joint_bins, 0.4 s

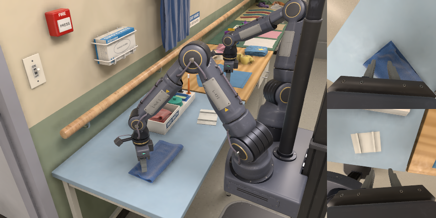R joints -41 2 -52 115 -21 62 -20, 343 -319 187, 0 0 -100, 31 -95 0, 39. L joints -21 40 -48 104 15 41 17, 446 312 49, 0 0 -100, 70 -71 0, 33. Torso joints 450. Base. Camera -128 1002 830, 48 -72 -50, -84 -53 -4

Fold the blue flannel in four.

128 128 128 128 128 128 128 90 140 124 145 127 111 125 83 77 128 128 128 128
